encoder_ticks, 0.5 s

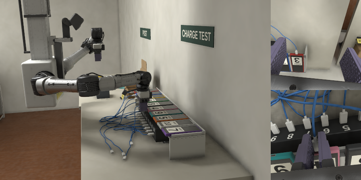R joints 98 46 -98 85 96 -88 33, 594 -298 124, 0 0 -100, -11 99 0, 12. L joints 122 51 -79 124 128 -106 81, 330 207 347, 0 0 -100, 0 100 0, 94. Torso joints 260. Base. Camera 472 -1931 613, 5 97 -23, 100 -6 -3
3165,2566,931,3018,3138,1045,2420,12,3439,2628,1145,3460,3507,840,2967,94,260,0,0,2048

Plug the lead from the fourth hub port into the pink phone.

3166,2568,932,3021,3139,1044,2421,27,3439,2628,1145,3460,3507,840,2967,94,260,0,0,2048
